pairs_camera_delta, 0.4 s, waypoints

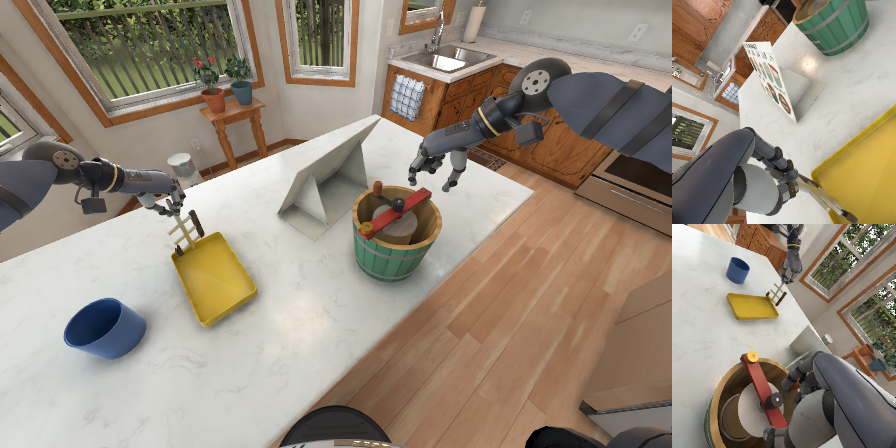R 199 -86 526, 0 67 74, -96 -21 19, 33, tips 15 13 124, 15 80 125, 6 44 74, -10 40 66, -21 39 59. L -414 -35 626, -11 56 82, -78 47 -42, 0, tips 18 -38 124, 25 -51 126, 6 -54 125, -10 -43 56, -22 -42 51. Base. Head -2 48. Camera 664, 0 -67 -74

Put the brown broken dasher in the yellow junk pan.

R: position x=+0 y=+0 z=+0 grip=-1 thumb thumb_x=+0 thumb_y=+0 thumb_z=+0 index index_x=+0 index_y=+0 index_z=+0 middle middle_x=+0 middle_y=+0 middle_z=+0 ring ring_x=+0 ring_y=+0 ring_z=+0 little little_x=+0 little_y=+0 little_z=+0 | L: position x=+3 y=+29 z=+28 rotation rx=+0.4 ry=-0.7 rz=-0.1 thumb thumb_x=-4 thumb_y=-11 thumb_z=-4 index index_x=-2 index_y=+6 index_z=-2 middle middle_x=-1 middle_y=+9 middle_z=-5 ring ring_x=+0 ring_y=+1 ring_z=+0 little little_x=+0 little_y=+0 little_z=+0 | base forward=+0 left=+0 turn_left=+0.0
